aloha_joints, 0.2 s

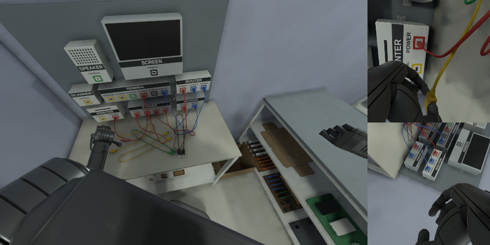R joints -18 65 25 118 99 -39 -103, 502 -360 1192, 90 -8 -42, 9 100 0, 13, tips 15 22 90, 15 57 91, 6 36 62, -8 34 55, -18 33 50. L joints -21 18 33 110 -12 -63 -4, 299 580 936, -28 58 -76, -90 -44 0, 6, tips 15 -27 91, 15 -52 92, 6 -38 52, -9 -35 47, -18 -35 42. Torso joints 870. Base. Head 21 52. Camera 122 26 1533, 58 22 -79, 35 -94 0
[-0.361, 0.320, 0.572, 1.924, -0.205, -1.103, -0.077, 0.07, 0.015, -0.027, 0.091, 0.015, -0.052, 0.092, 0.006, -0.038, 0.052, -0.009, -0.035, 0.047, -0.018, -0.035, 0.042, -0.315, 1.141, 0.443, 2.059, 1.735, -0.688, -1.802, 0.16, 0.015, 0.022, 0.090, 0.015, 0.057, 0.091, 0.006, 0.036, 0.062, -0.008, 0.034, 0.055, -0.018, 0.033, 0.050, 0.870, 0.000, 0.000, 0.000, 0.358, 0.908]

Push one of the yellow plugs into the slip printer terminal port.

[-0.534, 0.454, 0.639, 1.999, 0.104, -0.978, -0.237, 0.00, 0.019, -0.052, 0.073, 0.022, -0.028, 0.072, 0.006, -0.038, 0.053, -0.009, -0.036, 0.047, -0.018, -0.035, 0.042, -0.316, 1.141, 0.443, 2.059, 1.734, -0.688, -1.801, 0.16, 0.015, 0.021, 0.090, 0.015, 0.058, 0.091, 0.006, 0.036, 0.062, -0.008, 0.034, 0.055, -0.018, 0.033, 0.049, 0.870, 0.000, 0.000, 0.000, 0.357, 0.908]
